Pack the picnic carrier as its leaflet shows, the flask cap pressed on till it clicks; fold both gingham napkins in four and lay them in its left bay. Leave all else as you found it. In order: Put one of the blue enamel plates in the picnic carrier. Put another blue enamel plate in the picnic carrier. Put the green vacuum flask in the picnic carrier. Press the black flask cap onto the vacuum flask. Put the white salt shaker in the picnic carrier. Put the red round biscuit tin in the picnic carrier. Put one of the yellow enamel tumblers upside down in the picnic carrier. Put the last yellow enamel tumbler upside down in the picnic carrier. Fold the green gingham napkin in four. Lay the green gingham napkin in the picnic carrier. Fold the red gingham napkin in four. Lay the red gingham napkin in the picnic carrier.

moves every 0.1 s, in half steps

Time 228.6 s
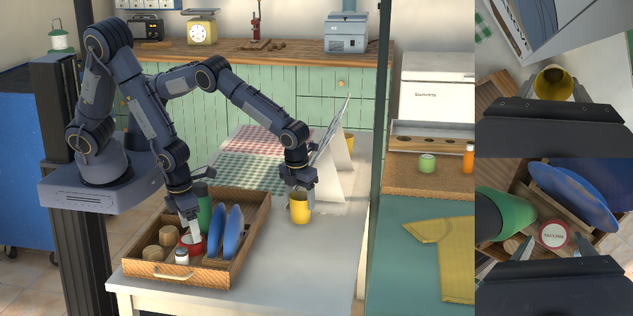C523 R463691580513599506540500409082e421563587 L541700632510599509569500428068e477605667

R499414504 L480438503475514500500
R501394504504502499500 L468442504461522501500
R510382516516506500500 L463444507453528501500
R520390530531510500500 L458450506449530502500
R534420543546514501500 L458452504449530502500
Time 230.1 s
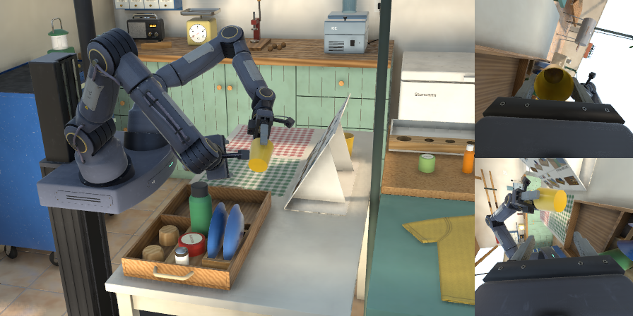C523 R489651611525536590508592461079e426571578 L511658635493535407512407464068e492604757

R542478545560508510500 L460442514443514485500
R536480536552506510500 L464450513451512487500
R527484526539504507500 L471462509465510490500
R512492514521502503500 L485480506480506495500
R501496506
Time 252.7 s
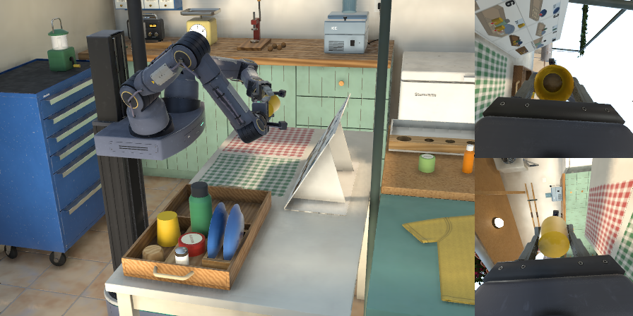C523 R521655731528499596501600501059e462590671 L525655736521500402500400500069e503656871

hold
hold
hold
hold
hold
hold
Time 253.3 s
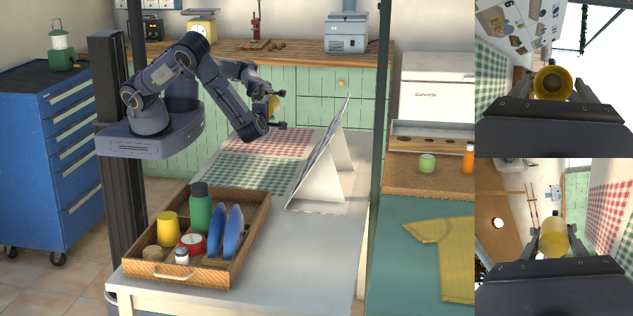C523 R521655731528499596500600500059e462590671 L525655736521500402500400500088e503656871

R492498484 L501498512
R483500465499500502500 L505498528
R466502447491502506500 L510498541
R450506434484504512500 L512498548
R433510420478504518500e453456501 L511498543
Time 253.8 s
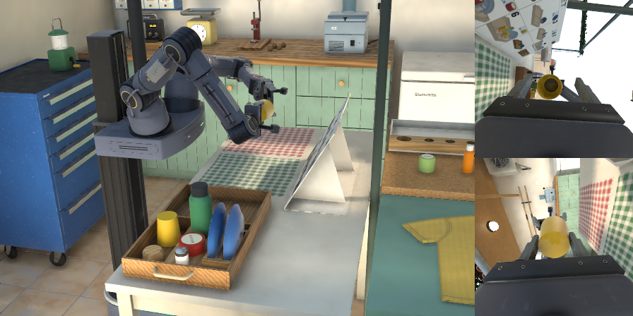C523 R514656718529509595494600493059e456586669 L527655745521500402500400500088e498654878

R420512411474504521500e448452507 L507498527
R414514404473506523500e446454507 L503500514
R414514404473506523500
R412514405471506524500
R412516403471504524500
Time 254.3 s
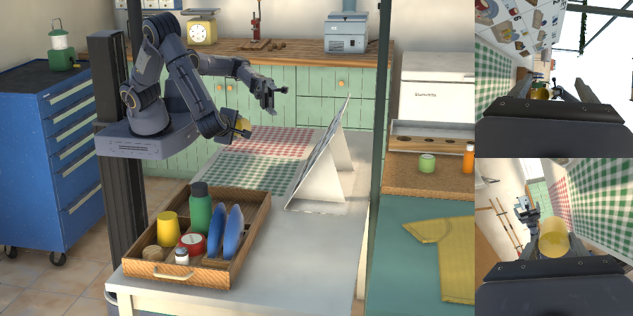C523 R492660693530539587473591469060e442574671 L528655747521500402500400500088e495654880

R409516401471504526500
R411514401471506526500
R413514398469506524500
R416514393469506524500
R423514389470508522500
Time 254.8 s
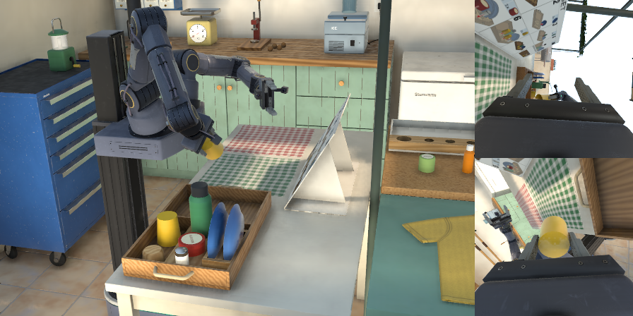C523 R470664666523566572453572449060e433569672 L528655747521500402500400500088e495654880

R428514386470510522500
R434514378468512520500
R442512374468512518500
R452512374468512518500e514520482
R455512371468514518500e517526477
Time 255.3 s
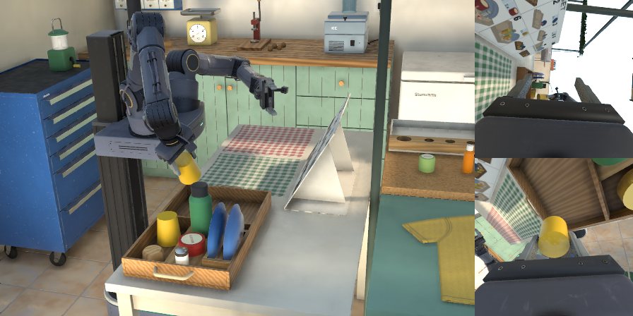C523 R455667633516586548436546439060e432572669 L528655747521500402500400500088e495654880

R459512370467514517500e516532473
R457512369467514515500
R459512370467514515500
R460512372467514517500 L499498502
R457516371467514517500
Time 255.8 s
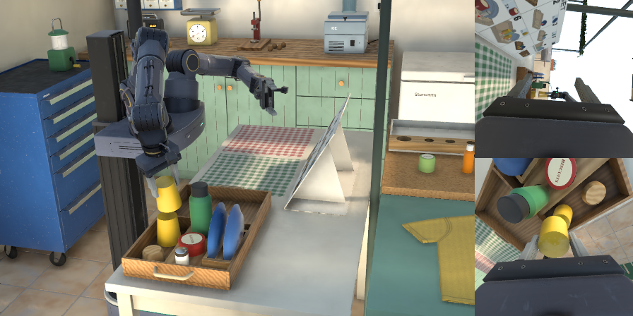C523 R445671599507598520423518439060e435582660 L528655747521500402500400500088e495654880

R459524376468514514500
R463544394472512511500
R470562421479508507500
R479562450487506505500
R487548474492504502500
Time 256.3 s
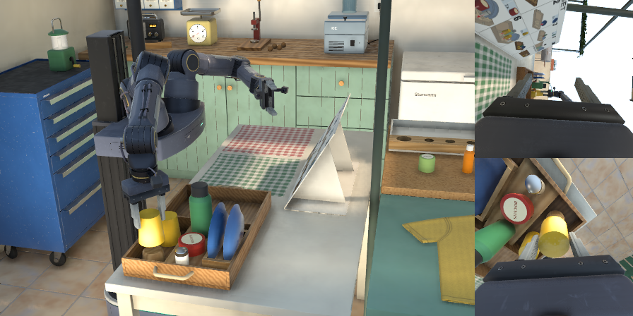C523 R437683577500600502417501444059e435598650 L528655747521500402500400500088e495654881

R496524491 L499498502
R500506498
hold
hold
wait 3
R501496504
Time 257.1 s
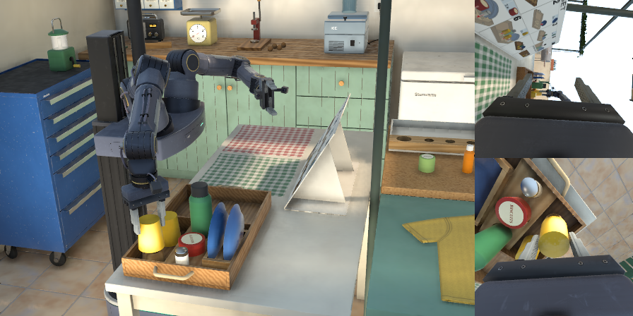C523 R437686576500600501417501444060e435600649 L528655747521500402500400500088e495654880

hold
hold
hold
R499508502498500499500
R500518502
R501522504
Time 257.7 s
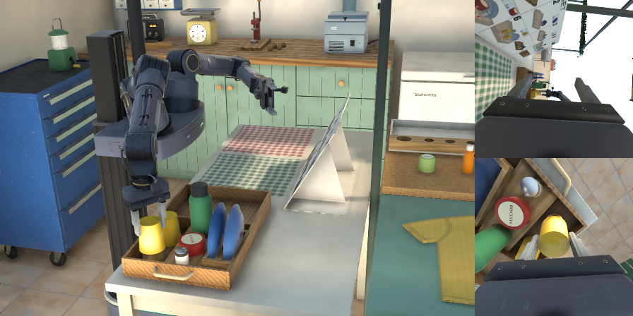C523 R437688576501600500417501444059e435600649 L528655747521500402500400500088e495654880

R500524502
R499530502
R498532500
R499532502
R499528502
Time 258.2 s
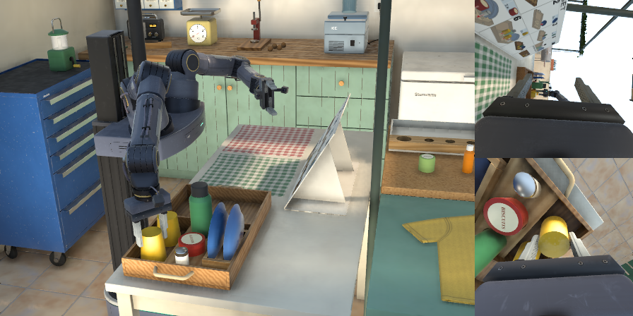C523 R437696576501600500417501444059e436605648 L528655747521500402500400500088e495654880

R499514502
hold
hold
R499502502500500500516
hold
hold
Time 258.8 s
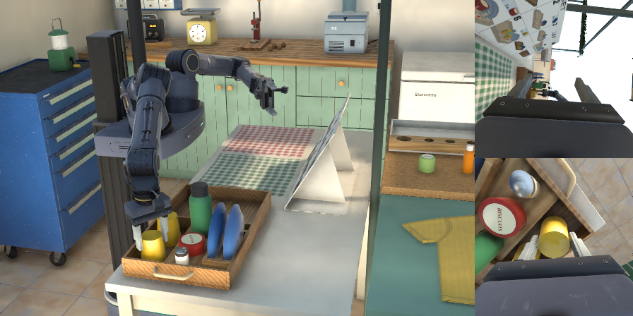C523 R437698576501600500417500444069e436606647 L528655747521500402500400500088e495654880

hold
hold
hold
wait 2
R500476502 L494508501512506489472
R501452506e507472513 L490520502525512477500
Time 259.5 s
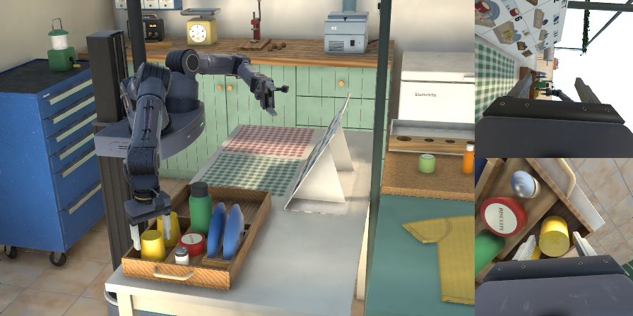C523 R437695576501600499417500444076e436605648 L527656747519505402494400494088e496651881

R506426517500494500500e510450524 L486528503535516468500
R513418536500484500500 L486532503540518463500
R519440569500468500500 L486532503542520461500
R521474600500452500500 L486534503542520461500
R522500614500444500500 L487534505542520463500
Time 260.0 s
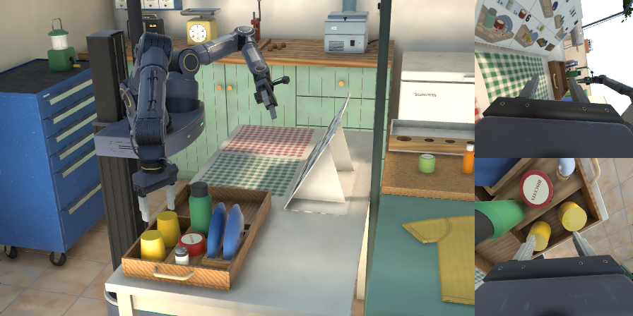C523 R442682593501600499435500424076e438586658 L524665748509536407459416464060e502621876

R521506618500440500500 L485534506544522460500
R521510616500442502500 L485532506542524463500
R521510616500442502500 L487532505541526465500
R525512615500442502500 L487532507541528467500
R526510613502442500500 L485534508541532467500
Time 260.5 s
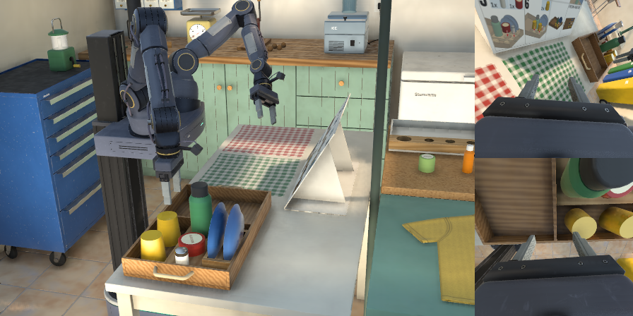C523 R448685623501600499483499401076e433569673 L521674749505566425427451452060e504591857

R534510609502442500500 L485532508540536469500e492436419
R541510607500440500500 L486532510541538473500e495450421
R551510603500440502500 L488532511540540478500e496462425
R558510599500440502500 L486530510540542480500e498470426
R565510595500442500500 L486530510539546482500e503486431
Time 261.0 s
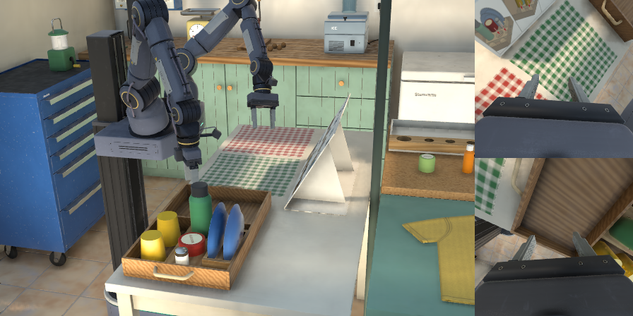C523 R460688650500600499537499407076e433563681 L518683751499588452405484472060e502579837

R572508591502442500500 L486530510537546484500e508494434
R576508590502440500500 L486530510538546486500e511502435
R578510588500440500500 L486528510538546486500
R577510586500442500500 L488526511538546486500
R577508586500444500500e557512529 L488524511536546489500
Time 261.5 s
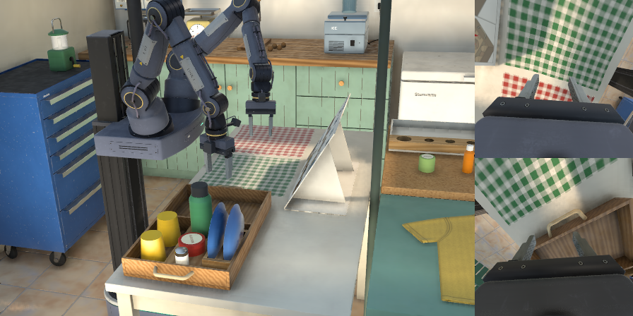C523 R480691673500600500580500439076e444564687 L515690753497599486401499512060e505579820

R572508581500446500500 L492520508531538490500
R564508575500450500500 L494514508523528492500
R549504556500462500500 L495508505513514495500
R532502537502476500500
R515500519502488500500
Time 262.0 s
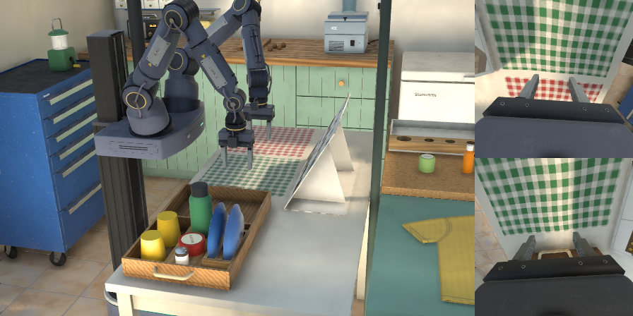C523 R494693688500600500596500470076e454566693 L514693754500600500404500529060e505580810

hold
hold
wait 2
L498498500500502500500
R498500500
hold
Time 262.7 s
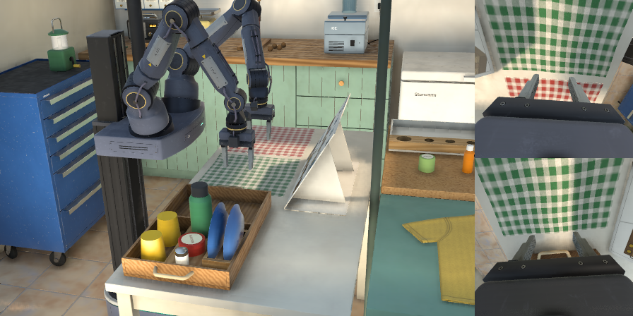C523 R494693688500600500596500471076e454567693 L514693754500600500404500530060e505580810

hold
hold
R496518501500500500484 L497518503
R496540501 L495540503500498500500
R496562501500498500500 L492564502
R496572501 L492572502500498500500
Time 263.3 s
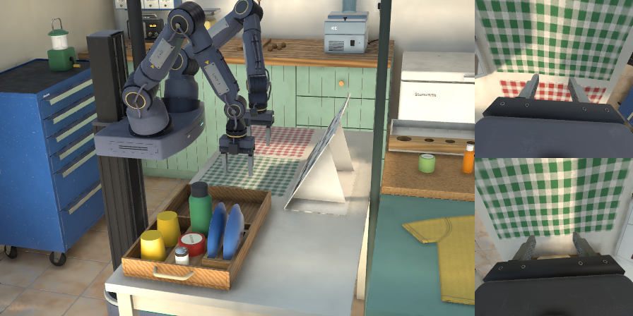C523 R493701688500600501596501471073e460571692 L513701754500600500404500529060e507584807

R496566501 L493564504
R498548500 L497548503
R499532502 L496534501
R499520502 L498522500
R498510500 L498510500
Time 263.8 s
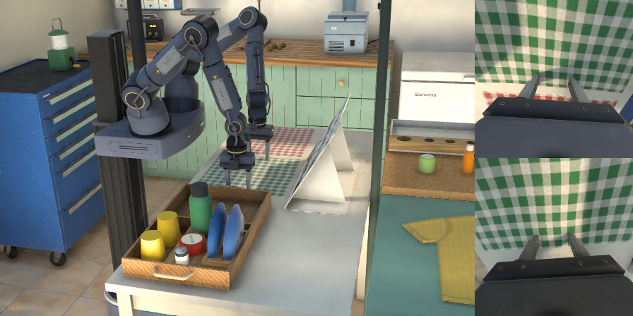C523 R493713688500600500596500472059e468580690 L512713754500600500404500528060e510591801

hold
hold
R498504500500500500490 L499504502500500500490
R498504500500500500490 L499504502500500500490
R498504500500500500490 L499504502500500500490
L499504502500498500490
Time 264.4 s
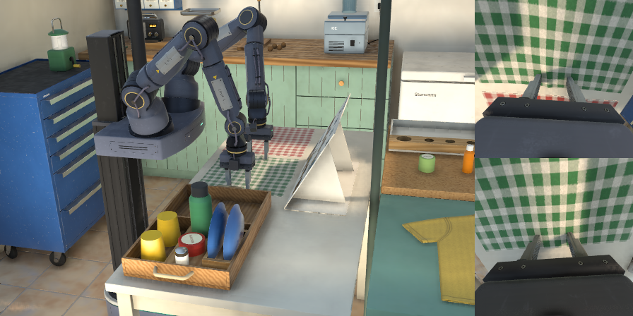C523 R493713688500600500596500472050e469580690 L512713754500600500404500529050e510591801

R498504500500500500490 L499504502500498500490
R496504501500500500490 L499504502500500500490
R496504501500500500490 L499504502500500500490
L499504502500500500490
R498504500500500500490 L499504502500500500490
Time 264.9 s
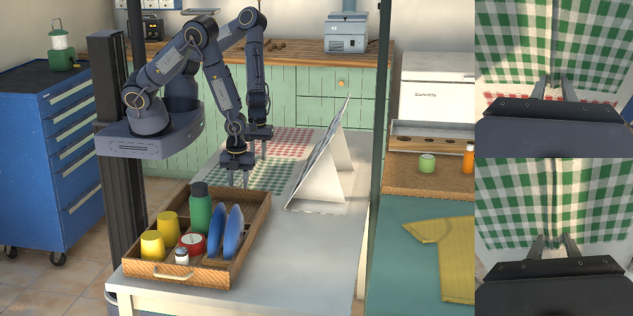C523 R493713688500600500596500472040e469580691 L512713754500600500404500528031e510591800

R498504500500500500490 L499504502500500500490
R498504500500500500490 L499504502500500500490
R498504500500500500490 L499504502500500500490
R498504500500500500490 L499504502500500500493
L499504502500500500494
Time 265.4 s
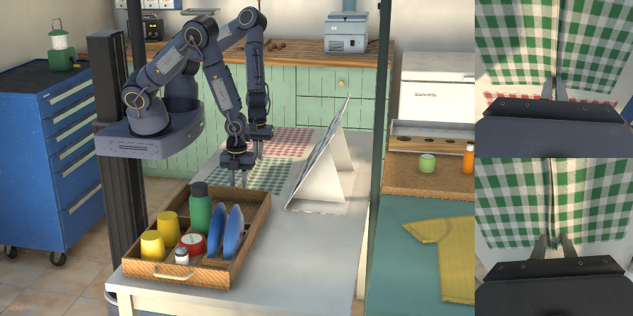C523 R493713688500600500596500471025e469580691 L512713754500600500404500528005e510591800

R496504501500498500490
R496504501500498500490
R496504501500500500492
R498504500500500500494
hold
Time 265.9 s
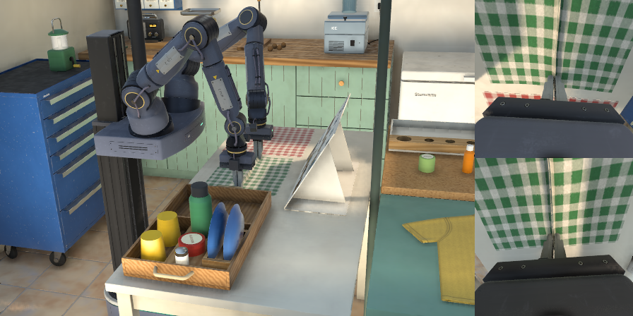C523 R493713688500600500596500472002e469580691 L512713754500600500404500528003e510591800

hold
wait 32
R496484501 L497484503
R493460504 L493460504
R483434506 L483434504
R472422511 L469422510
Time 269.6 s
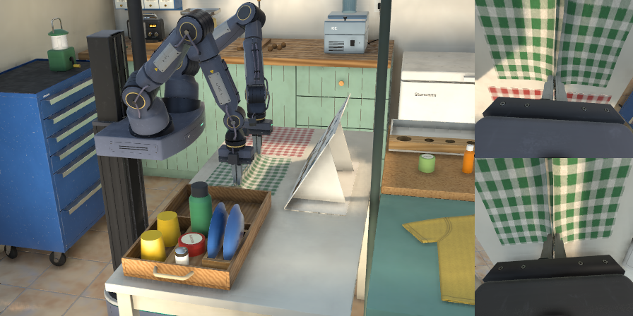C523 R492706688500600500596500472002e463574691 L511706755500600500404500528003e508586804

R460412514 L460412512
R454408516500500502500e413436522 L454410516500500502500
R445414518502500508500 L445414518502500508500
R435422520504500516500 L433422521504500516500
R421438524508500525500 L419438524508500525500
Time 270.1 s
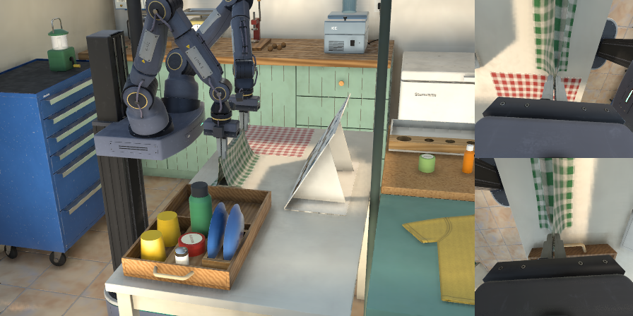C523 R479683692495600501596505472002e440558696 L498683759495600501404495528003e497571815

R418454525511500534500 L418454525511498534500e504500532
R456482515512500538500 L456482513512498538500
R506506500512500538500 L504508499512500540500
R546528486511500534500 L542528487511500534500
R560536483509500527500 L560536483507500527500
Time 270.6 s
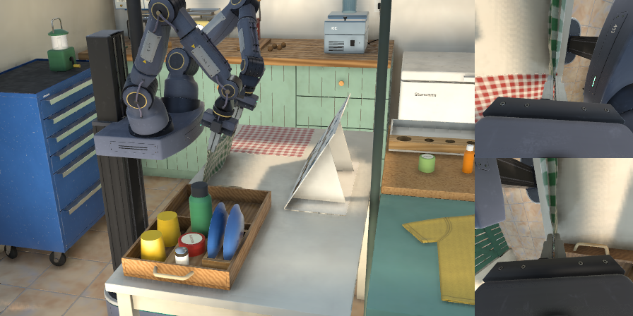C523 R473680694465593510590536474002e448562694 L492680760465593510410464526003e505579817

R562540482507500521500 L564540482505500521500
R562542482504500517500 L562544482506500517500
R562548482504500516500 L562548482506500515500
R562550482503500514500 L562550482503500514500
R558552483503500512500 L558552483503500512500
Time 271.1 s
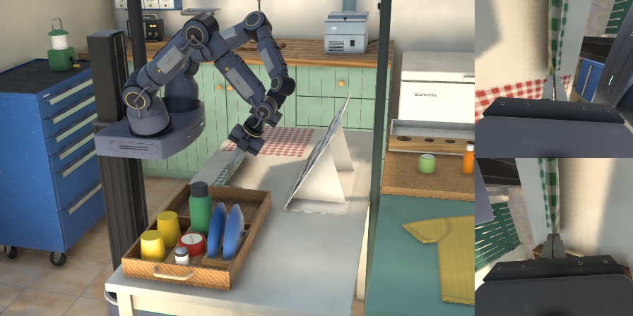C523 R490692689450585514582552476002e470581692 L509692755450585514418448524003e516599809

R558554483503500512500 L558554483503500512500
R554554484503500512500 L554554484503500512500
R554554484503500512500 L554556484504500509500
R552548485502500510500 L552548485504500507500
R548538486504500507500 L550538485502500508500
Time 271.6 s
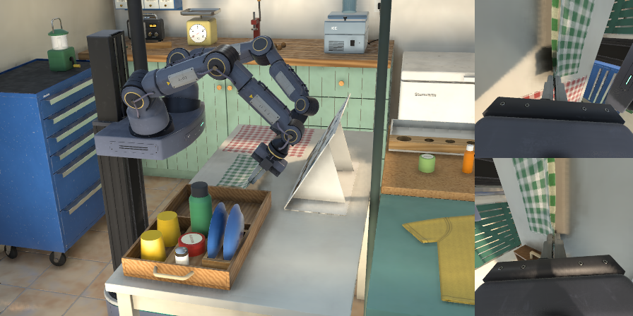C523 R505706685441579517576562478002e485606691 L524706751441579517424439522003e520621798

R540526488503500505500 L542526487501500506500
R532518490 L531518490501500504500
R519508495 L517508496
R504502501498500500500
R499498502
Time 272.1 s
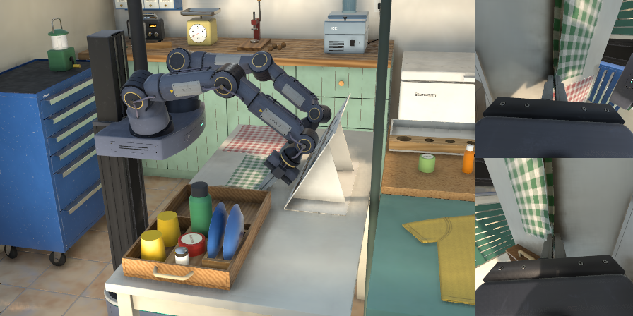C523 R513710683439577518574564479002e488618691 L531710749438576517427436521003e519632791

L499500502
hold
hold
hold
R497498503500500500513 L498498500500500500513
hold
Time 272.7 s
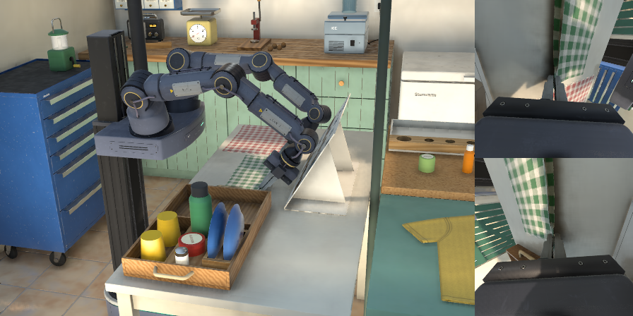C523 R513710683438577518574564479002e488618691 L531710749438577518426436521003e519632790

R498498500
hold
hold
hold
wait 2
R506480499500500500540 L506478500500500500540
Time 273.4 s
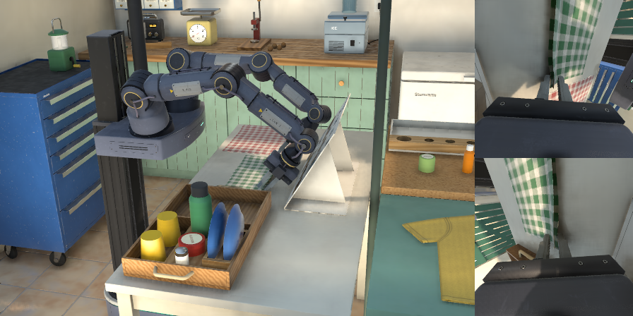C523 R513710682438577518574564479015e488618691 L531710749438576518427436521016e519632790

R514462499500502498540 L517458502500500498540
R518448508493512496540 L521446526498500492540
R511448520484522494537e494448518 L517448560494500485539
R502460534475534490500e487428524 L512458598493500479500
R495476545470542487500e484422529 L506470622492502475500e503400629
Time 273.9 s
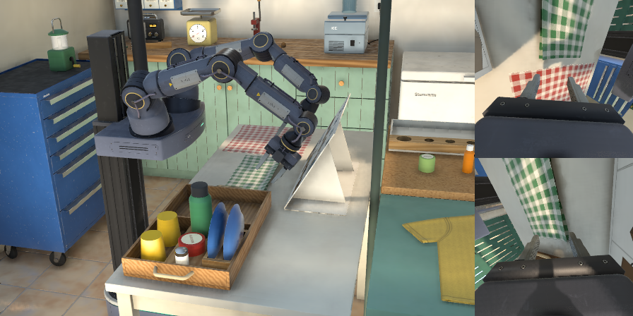C523 R516699687446582518571556457059e486607694 L536699763448584515419445523058e521616804

R489486546470546487500 L503478627491502473500e489408629
R489486546469548485500 L503478629491502471500e473412624
R488486544472546486500 L503478625491500473500
R488484544472548486500 L503478627491500473500
R488486544474548486500 L503478627493502473500
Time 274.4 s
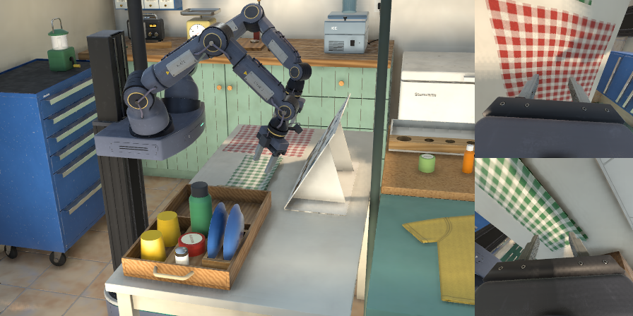C523 R513696699465593514549531418059e480588703 L537693797471595508409470528060e512593835

R489484546475550484500 L503476629493502471500
R488484544480550484500 L503476625491500473500
R488484542482550484500 L504478623491500473500
R490486542483550484500 L504490616494502475500
R490484544485550481500 L502502605495502479500
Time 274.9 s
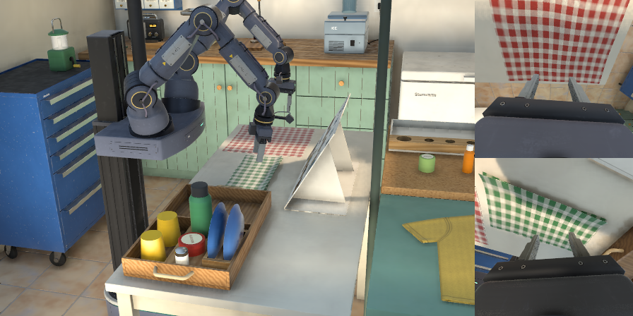C523 R510692711485598508509510401059e472574715 L538689829495600501405495530060e492578856

R490484544485550481500e470464563 L501516576497500486500
R488484542485550483500 L500524548498500492500
R490488533488542484500 L499520521
R492490525491532488500
R495494512497516495500
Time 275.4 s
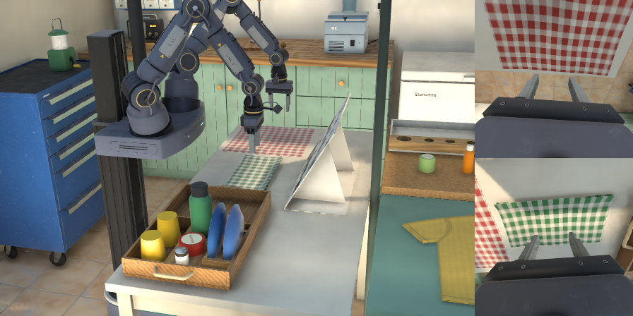C523 R508689720500600500473500404059e464567730 L538693838500600500405500530060e489578862

R497498503500506498500
hold
hold
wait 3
L497498497
hold
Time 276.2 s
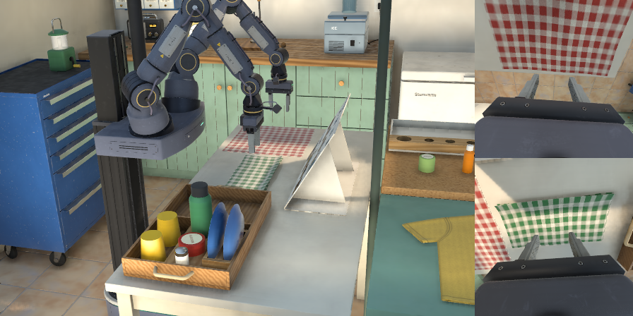C523 R508689720500600500472500404059e464567731 L538693838500600500405500530060e489578861

hold
hold
R498516499
R498536499
R498558499
R500570498
